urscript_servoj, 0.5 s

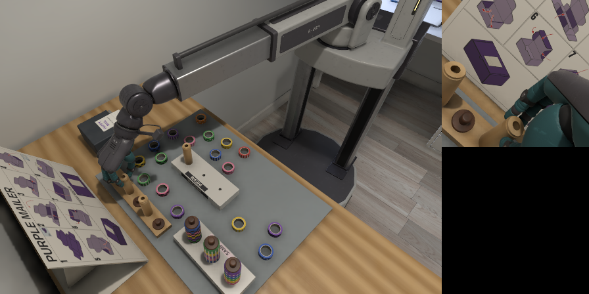R joints 17 86 276 12 -51 -20, 881 -215 93, 0 0 -100, 100 -3 0, 17, tips 15 32 121, 24 66 123, 7 63 123, -8 30 75, -17 31 66. Torso joints 701. Base. Camera 1087 303 805, -49 -41 -77, -62 78 -1
servoj([0.3044, 1.5084, 0.276, 0.2069, -0.8913, -0.3552])
rq_move(207)
set_thumb([0.015, 0.032, 0.121])
set_index([0.024, 0.066, 0.123])
set_middle([0.007, 0.063, 0.123])
set_ring([-0.008, 0.030, 0.075])
set_little([-0.017, 0.031, 0.066])
set_torso([0.701])
set_base([0.000, 0.000, 0.0000])

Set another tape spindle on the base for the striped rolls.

servoj([0.3344, 1.5676, 0.266, 0.4517, -1.0939, -0.8145])
rq_move(249)
set_thumb([0.017, 0.050, 0.115])
set_index([0.022, 0.055, 0.120])
set_middle([0.005, 0.053, 0.118])
set_ring([-0.008, 0.028, 0.068])
set_little([-0.015, 0.030, 0.059])
set_base([0.000, 0.000, -0.0001])
